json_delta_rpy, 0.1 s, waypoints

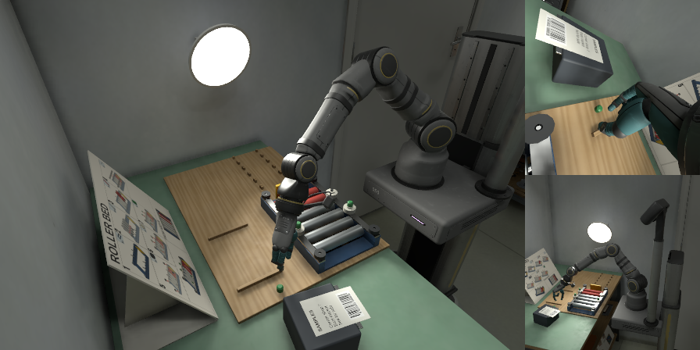R 580 76 71, -1 0 -100, 83 55 -1, 15, tips 13 20 104, 13 59 106, 6 37 62. Base. Camera 849 507 647, -38 -74 -55, -88 48 -4

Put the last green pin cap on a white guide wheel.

{"arm": {"position": {"x": 21.8, "y": 17.6, "z": -18.6}, "rotation": {"roll": 0.0, "pitch": -0.4, "yaw": 5.4}, "thumb": {"thumb_x": 0.1, "thumb_y": -0.2, "thumb_z": 0.0}, "index": {"index_x": -0.1, "index_y": -0.7, "index_z": -0.7}, "middle": {"middle_x": 0.0, "middle_y": 0.0, "middle_z": -0.5}}, "base": {"forward": 0.0, "left": 0.8, "turn_left": 0.0}}
